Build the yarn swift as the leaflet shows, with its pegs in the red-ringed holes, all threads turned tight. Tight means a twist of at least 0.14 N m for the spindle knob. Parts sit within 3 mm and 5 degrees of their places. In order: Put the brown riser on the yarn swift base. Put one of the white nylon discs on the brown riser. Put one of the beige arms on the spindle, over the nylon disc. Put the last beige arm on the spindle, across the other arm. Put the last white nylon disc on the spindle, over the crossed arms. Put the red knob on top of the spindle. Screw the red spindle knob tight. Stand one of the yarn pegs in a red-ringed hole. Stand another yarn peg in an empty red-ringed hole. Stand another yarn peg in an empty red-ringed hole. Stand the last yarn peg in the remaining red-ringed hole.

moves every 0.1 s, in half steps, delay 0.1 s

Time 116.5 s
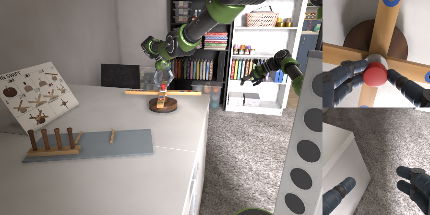C522 R628591569482571569597500525059t500461645i512537646m488537646e653572451 L505592568500600501600500506026t500522644i512480646m488478646e523526488

L501498497500448500500t500502500i500498500m500498500
L501500497501406502500t500502500i500498500m500498500
L499500498501370502500
L499498498502354499500
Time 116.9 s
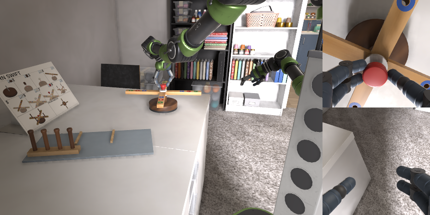C522 R628591569482571569597500525059t500461645i512537646m488537646e653572451 L504592568499600500594501533031t500524644i512477646m488475647e524531485

L499496498504348499500
L500496500504348499500
L500496500504346499500t500500499
L500496500504354499500t500502501i500502500m500504500
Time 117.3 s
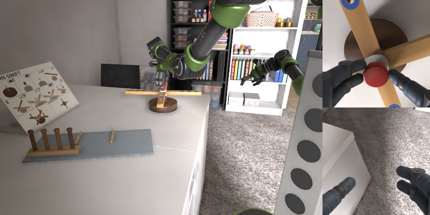C522 R628591569482571569597500525059t500461645i512537646m488537646e653572451 L504592568499600499550502587032t500525644i512477646m488475647e530546474

L500496500504396501500t500494499i500505499m500506499
L503496501504450501500t500483495i500514496m500514496
L502498499503524501500t500472488i500521492m500522492
L504498499500584500500
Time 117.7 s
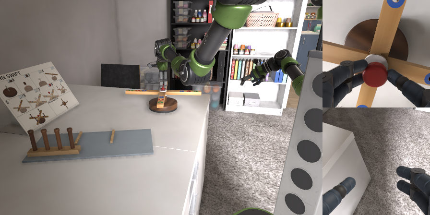C522 R628591569482571569597500525059t500461645i512537646m488537646e653572451 L504592568500600500490500600027t500522644i512480646m488477646e536551471

L504498499500624500500t500477490i500520492
L506498498500644500500t500479492i500518494m500519494
L506498498502652499500t500481493i500517494m500518494
L506498498501654497500i500516494m500517494
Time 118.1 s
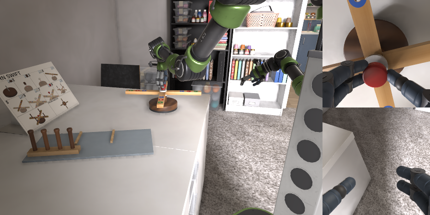C522 R628591569482571569597500525059t500461645i512537646m488537646e653572451 L504592568499600499549502587025t500521644i512480646m488478646e532547473

L505498496501654496500t500483494i500515495m500516495
L505498496501646496500t500487496i500511497m500512497
L504496494501606496500t500496499i500504499m500504499
L504496494501552497500t500501500i500499500m500499500
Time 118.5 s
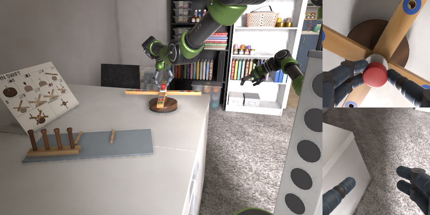C522 R628591569482571569597500525059t500461645i512537646m488537646e653572451 L505592568499600500597501525026t500522644i512480646m488478646e525533484

L503498497501478497500t500502500i500498500m500498500
L501498497500416500500t500502500i500498500m500498500
L499498498500374500500
L499496498502356499500
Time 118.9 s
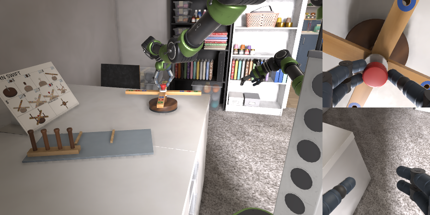C522 R628591569482571569597500525059t500461645i512537646m488537646e653572451 L504592568499600499594501534031t500524644i512477646m488475647e524532485

L499496498502348499500
L500496500504348499500
L500498500504346499500
L500496500504354501500t500503501i500502500m500504500
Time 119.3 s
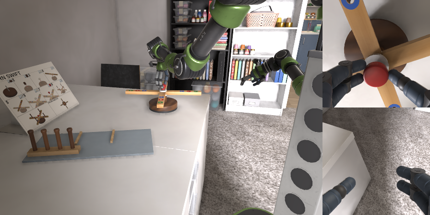C522 R628591569482571569597500525059t500461645i512537646m488537646e653572451 L504592568499600498550502587032t500525644i512477646m488475647e530546475

L500496500504396501500t500495500i500505499m500506499
L503496501504450501500t500483495i500514496m500514496
L503498501502524499500t500471487i500522491m500522491
L504498501500584500500t500473487i500522491m500524490
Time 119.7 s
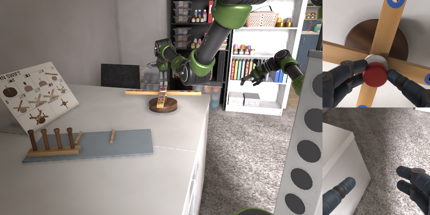C522 R628591569482571569597500525059t500461645i512537646m488537646e653572451 L504592568500600500490500600027t500522644i512480646m488477646e536551471

L506498498500624500500t500476490i500521492m500523492
L506498498500644500500t500482493i500517494m500518494
L506498498502652499500t500485495i500514495m500516495
L505498496501654497500t500484494i500515495m500517495
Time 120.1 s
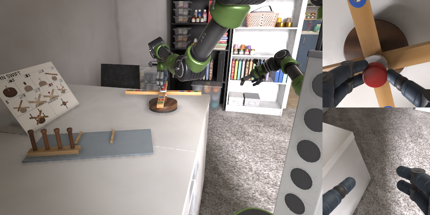C522 R628591569482571569597500525059t500461645i512537646m488537646e653572451 L504592568499600499549502587025t500521644i512480646m488478646e532547473

L505498496501654497500t500482493i500516494m500518494
L507498495501646496500t500486495i500512496m500513496
L507496495501606496500t500495499i500504499m500504499
L504496494501552496500t500501500i500499500m500499500
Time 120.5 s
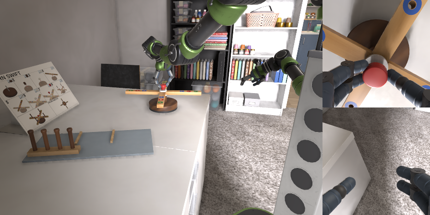C522 R628591569482571569597500525059t500461645i512537646m488537646e653572451 L504592568498600500597502525026t500522644i512480646m488478646e525534484

L503498497501478497500t500502500i500498500m500498500
L501498497500416500500t500502500
L499498498500374500500i500499500
L499496498502354499500
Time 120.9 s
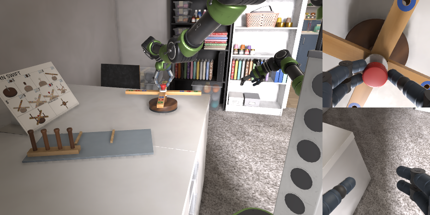C522 R628591569482571569597500525059t500461645i512537646m488537646e653572451 L505592568499600500597501526031t500524644i512478646m488475646e524532485

L499496498502348499500
L500496500504348499500
L500496500504348499500
L500496500504356501500t500503501i500501500m500503500
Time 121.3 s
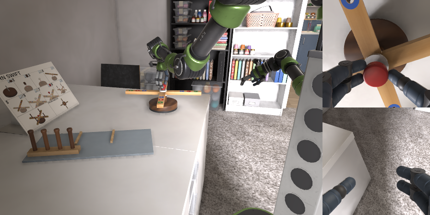C522 R628591569482571569597500525059t500461645i512537646m488537646e653572451 L504592568500600498541502591032t500525644i512477646m488476646e530546475

L500496500504396501500t500491498i500508498m500509498
L502496499504448501500t500478492i500517494m500518494
L502498499503522501500t500469485i500524490m500525490
L504498501500584500500t500473487i500522491m500524490
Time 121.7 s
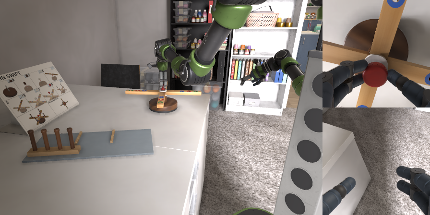C522 R628591569482571569597500525059t500461645i512537646m488537646e653572451 L504592568500600500490500600026t500522644i512480645m488478646e536551470

L504498499500624500500t500475489i500522492m500523491
L506498498500644500500t500476490i500520493m500522492
L506498498502652499500t500477490
L506498498501654497500t500478491i500519493m500521492
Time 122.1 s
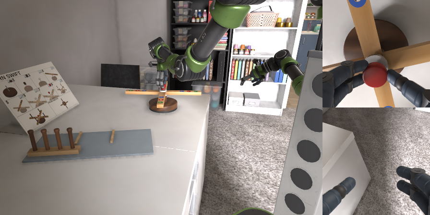C522 R628591569482571569597500525059t500461645i512537646m488537646e653572451 L504592568499600499549502587025t500521643i512480645m488478646e532547473

L505498496501654496500m500520493
L505496496501646496500t500479492i500518494
L504496494501608496500
L504496494501564497500t500482494i500516495m500518494
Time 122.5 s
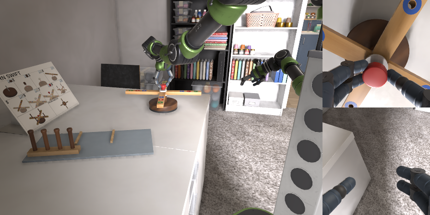C522 R628591569482571569597500525059t500461645i512537646m488537646e653572451 L505592568499600500597501525025t500522643i512480646m488478646e525533484

L504496494501528497500t500487496i500512496m500514496
Lm500513496
Lt500485495m500515495
Lt500483494i500515495m500516495
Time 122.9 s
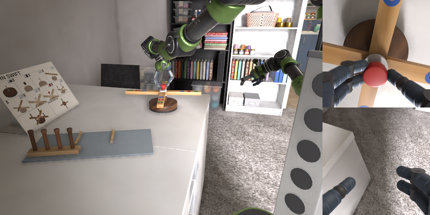C522 R628591569482571569597500525059t500461645i512537646m488537646e653572451 L505592568500600500600500506026t500522644i512480646m488478646e523526488

Lt500487495i500512496m500513496
L503498497500496500500t500496499i500504499m500504499
L503498497500486500500t500501500i500499500m500499500
L501498497500448500500t500502500i500498500m500498500
L499498498500406500500t500502500
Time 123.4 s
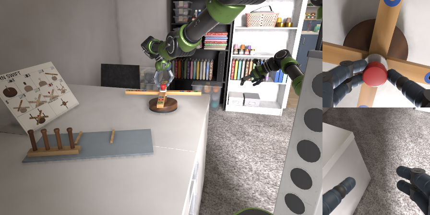C522 R628591569482571569597500525059t500461645i512537646m488537646e653572451 L505592568500600500600500509029t500523644i512478646m488476646e523526488

L499498498500372500500
L499498498502354499500t500501500
L499498498502348499500
L500498500504346499500
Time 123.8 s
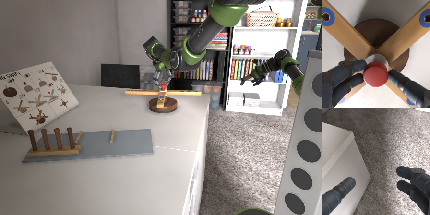C522 R628591569482571569597500525059t500461645i512537646m488537646e653572451 L504592568499600499574501567032t500525644i512478646m488476646e527540479

L500496500504346499500
L500496500504354501500t500503501i500501500m500503500
L500496500504396501500t500494499i500505499m500506499
L503496501504450501500t500481494i500515495m500516495
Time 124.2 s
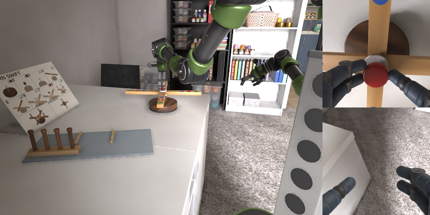C522 R628591569482571569597500525059t500461645i512537646m488537646e653572451 L504592568500600499512501599032t500526644i512478646m488476646e534550472

L503496501502524499500t500470487i500523491m500524491
L504498501500584500500i500523491m500525490
L506498498500624500500
L506496498500644500500t500476490i500521493m500523492
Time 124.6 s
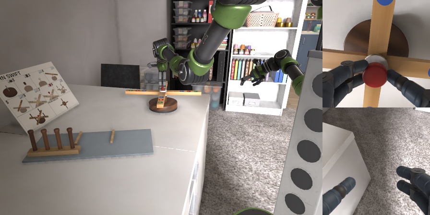C522 R628591569482571569597500525059t500461645i512537646m488537646e653572451 L504592568500600499513501599025t500521643i512481645m488478646e535550471

L506496498502650499500t500477491i500519493m500521492
L506496498501654497500t500478492m500520493
L505498496501654497500t500480492i500518493
L505498496501646497500t500485495i500513496m500514496
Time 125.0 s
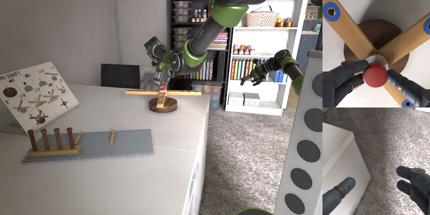C522 R628591569482571569597500525059t500461645i512537646m488537646e653572451 L504592568498600499580502560026t500522644i512481646m488478646e528542478

L505496496501606496500t500495499i500504499m500505499
L505496496501552496500t500501500i500499500m500499500
L503498497501478497500t500502500i500498500m500498500
L501498497500416500500
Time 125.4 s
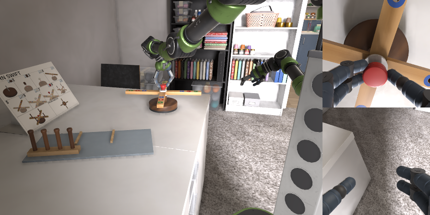C522 R628591569482571569597500525059t500461645i512537646m488537646e653572451 L505592568500600500599500512029t500523644i512479646m488476647e523527487

L499498496500374500500
L499496498502356499500
L499496498502350499500
L500496500504348499500
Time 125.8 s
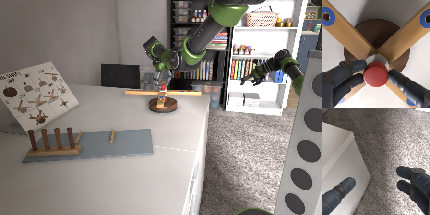C522 R628591569482571569597500525059t500461645i512537646m488537646e653572451 L504592568499600499574502567031t500525644i512478646m488475647e527540479

L500498500504346499500
L500498500504354501500t500503501m500503500
L502496499504394501500t500491498i500508498m500509498
L502496499504442501500t500478492i500518494m500518494
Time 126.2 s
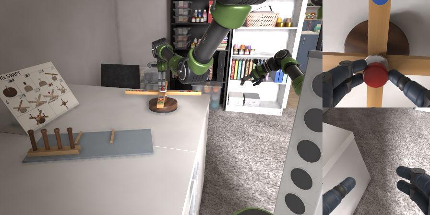C522 R628591569482571569597500525059t500461645i512537646m488537646e653572451 L504593568500600499503501600032t500526644i512478646m488476647e534550472

Lt500469486i500524490m500525490
Lt500474488i500522491m500524491
Lt500476490i500522492
Lt500478491i500520493m500522492
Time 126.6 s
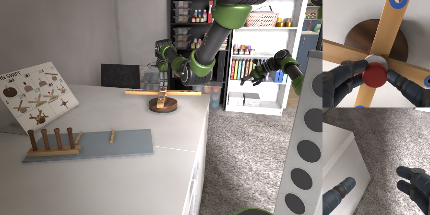C522 R628591569482571569597500525059t500461645i512537646m488537646e653572451 L504592568500600500487500599025t500521643i512480646m488478646e536552470

Lt500480492i500519493m500520493
Lt500481493i500518494
L502496499500508500500t500482493i500516494m500518494
L504496499500542500500t500483494
L504496501500582500500i500516495m500517495
L504498501500614500500
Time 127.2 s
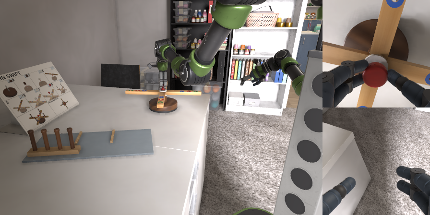C522 R628591569482571569597500525059t500461645i512537646m488537646e653572451 L504592568500600500496500600026t500522644i512481646m488478646e536551470

L506498500502630499500t500483494i500515495m500516495
L506498498501636497500
L506498498501630497500
L506496498501598497500
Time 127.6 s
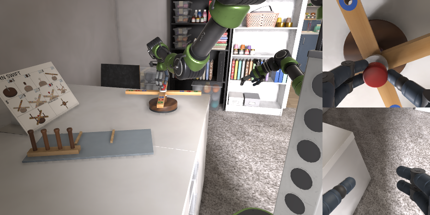C522 R628591569482571569597500525059t500461645i512537646m488537646e653572451 L504592568499600499552501586026t500522644i512481646m488478646e530546474

hold
hold
hold
hold
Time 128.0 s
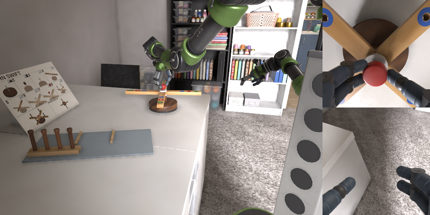C522 R628591569482571569597500525059t500461645i512537646m488537646e653572451 L505592568500600500582500557026t500522644i512479646m488479646e527540479

hold
Lt500488496i500513495m500511496
Lt500496499i500505499m500504499
Lt500501500i500499500m500499500
Lt500502500i500498500m500498500
Lt500503500i500498500m500497500
Lt500504500i500497500m500496500
Lt500507501i500493500m500493500
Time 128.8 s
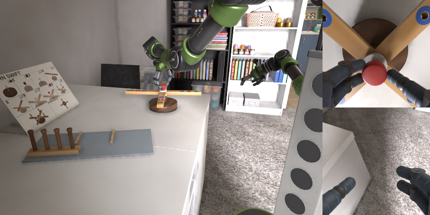C522 R628591569482571569597500525059t500461645i512537646m488537646e653572451 L505592568500600500583500556031t500524644i512476647m488476647e527540479

Li500492499m500493499
Li500495500m500496500
Lt500502501i500498500
L499494496t500497500i500504500m500504500
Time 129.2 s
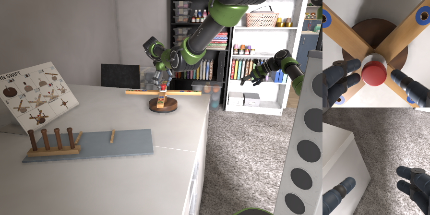C522 R628591569482571569597500525059t500461645i512537646m488537646e653572451 L505592568500600500583500556044t500530645i512469646m488469646e527540479

L497474492501500502500t500496500i500505500m500505500
L492454482504498505500i500505500m500505500
L472456450509494514500t500497500i500505500m500505500
L451474413517488524500t500496499i500504499m500504499
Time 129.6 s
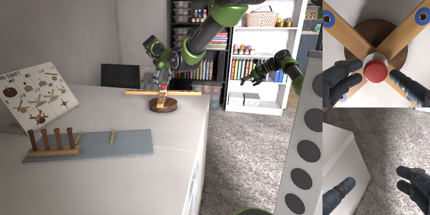C522 R628591569482571569597500525059t500461645i512537646m488537646e653572451 L504589567499600501583500556038t500527645i512473647m488473647e527540479

L434494385519484531500t500498500i500502500m500502500
L427506371523484536500t500494499i500505499m500505499
L423510366524482538500t500501501i500499501m500499501
L423514366524482538500t500495499i500505499m500505499
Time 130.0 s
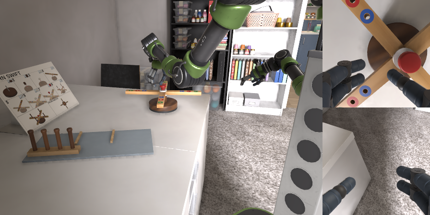C522 R628591569482571569597500525059t500461645i512537646m488537646e653572451 L495587553485598510578506562031t500524645i512476646m488477646e530554464

L423514366524482538500t500503501i500498501m500498501
L423516366524482538500i500499500m500499500
L423516366524482538500t500503501
L423516366524482538500
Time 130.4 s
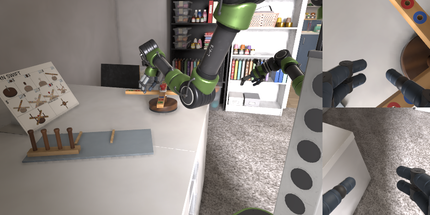C522 R628591569482571569597500525059t500461645i512537646m488537646e653572451 L482589534465591521570511570029t500524645i512477646m488477646e536566443

L424516368524482538500
L422516368525482540500
L422516368525480540500
L422516368525480540500
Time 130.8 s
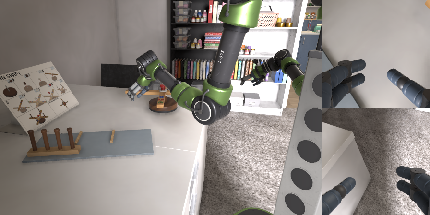C522 R628591569482571569597500525059t500461645i512537646m488537646e653572451 L469592514445579528561514578032t500525645i512476646m488476646e546572425

L424518368525480540500
L422518368524480538500
L421518366524480538500
L421518366524480538500
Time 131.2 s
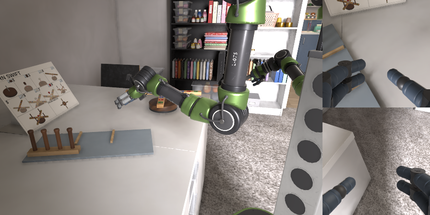C522 R628591569482571569597500525059t500461645i512537646m488537646e653572451 L456594494428561532549513586032t500525645i512476646m488476646e558573414

L422520368523480541500
L422518368525480540500
L420518369525480540500
L420518369525480540500
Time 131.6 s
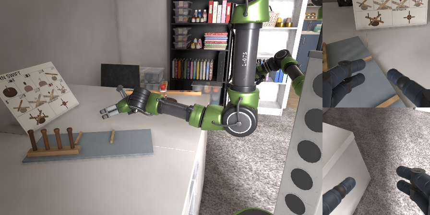C522 R628591569482571569597500525059t500461645i512537646m488537646e653572451 L442597474415541531539510592032t500525645i512476646m488476646e565573411

L423518370522480539500
L427516377521480537500
L438512395519484531500
L449510416515486524500
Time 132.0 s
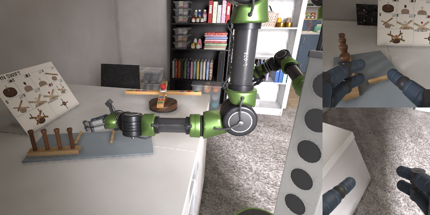C522 R628591569482571569597500525059t500461645i512537646m488537646e653572451 L430599455406520527528504596032t500525645i512476646m488476646e562573413

L468504445510492518500
hold
hold
hold
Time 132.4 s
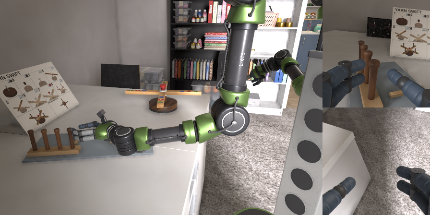C522 R628591569482571569597500525059t500461645i512537646m488537646e653572451 L423600444403507522523500597032t500525645i512476646m488476646e556573414

hold
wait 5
L488514502
L474528505
L462538507
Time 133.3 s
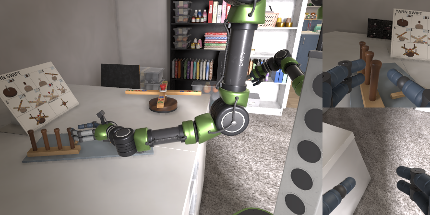C522 R628591569482571569597500525059t500461645i512537646m488537646e653572451 L422601444403507522522500597032t500525645i512476646m488476646e556573414

L460536508
L470526504
hold
hold
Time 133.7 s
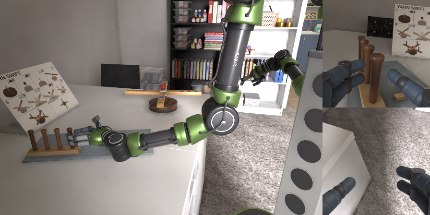C522 R628591569482571569597500525059t500461645i512537646m488537646e653572451 L417606445403506522522500597032t500525645i512476646m488476646e548573414

Lt500496500i500504500m500504500
Lt500488500i500512500m500512500
Lt500488500
Lt500497500i500501500m500501500
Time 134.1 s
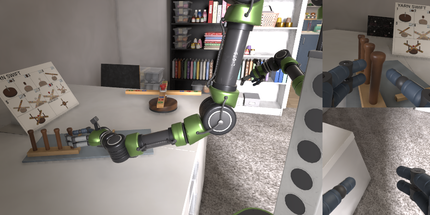C522 R628591569482571569597500525059t500461645i512537646m488537646e653572451 L416607445403507522522500597025t500521646i512479647m488480647e547573414

Lt500496498i500503499m500503499
Lt500492497i500506498m500506498
Lt500488496i500510497m500510497
Lt500490496
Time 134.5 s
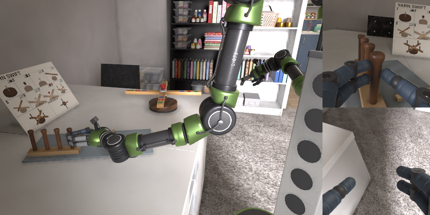C522 R628591569482571569597500525059t500461645i512537646m488537646e653572451 L416607445403507522522500597013t500515645i512485646m488485646e547573414

hold
hold
L502476499
L506454504
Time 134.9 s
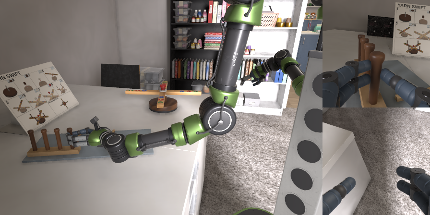C522 R628591569482571569597500525059t500461645i512537646m488537646e653572451 L416607445403507522522500597011t500513645i512486646m488486646e547573414

L517440526500504500500
L534440554500508500500
L550448582500512500500
L562456605500516500500
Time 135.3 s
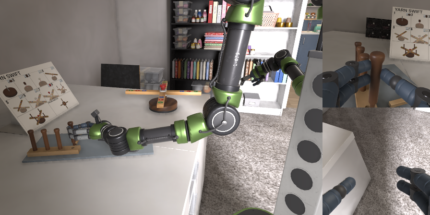C522 R628591569482571569597500525059t500461645i512537646m488537646e653572451 L417600449403507524524500597011t500513644i512486646m488486646e551573414

L568460616500518500500
L573462623500520500500
L573462623501520502500
L573462623501520502500
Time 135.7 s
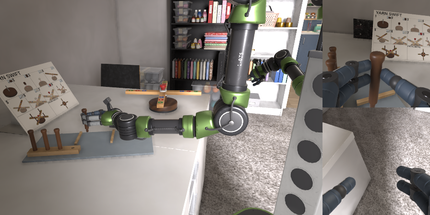C522 R628591569482571569597500525059t500461645i512537646m488537646e653572451 L428594466405507532532500595011t500513644i512486646m488486646e558573414

L573464623501520502500
L573464625500520500500
L573462625500520500500
L573462625500522500500
